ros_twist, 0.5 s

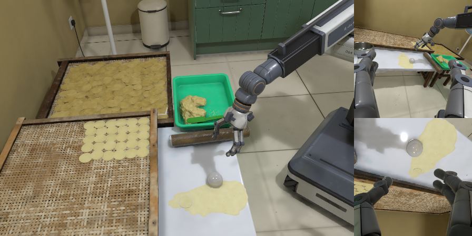R 669 -348 183, 42 -12 -90, 27 96 0, 75, tips 0 -47 146, 12 45 146, -12 45 146. L 505 124 324, 48 -87 -7, -85 -49 18, 126, tips 0 75 145, 12 -74 147, -12 -74 147. Camera 1333 95 1010, -53 -53 -66, -67 74 -5

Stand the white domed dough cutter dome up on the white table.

right_twist: {linear: {x: 0.012, y: 0.004, z: -0.003}, angular: {x: -0.01, y: -0.01, z: 0.00}}
right_gripper: {position: 0.076}
right_thumb: {thumb_x: 0.000, thumb_y: 0.000, thumb_z: 0.000}
right_index: {index_x: 0.000, index_y: 0.000, index_z: 0.000}
right_middle: {middle_x: 0.000, middle_y: 0.000, middle_z: 0.000}
left_twist: {linear: {x: 0.000, y: 0.000, z: 0.000}, angular: {x: 0.00, y: 0.00, z: 0.00}}
left_gripper: {position: 0.126}
left_thumb: {thumb_x: 0.000, thumb_y: 0.000, thumb_z: 0.000}
left_index: {index_x: 0.000, index_y: 0.000, index_z: 0.000}
left_middle: {middle_x: 0.000, middle_y: 0.000, middle_z: 0.000}
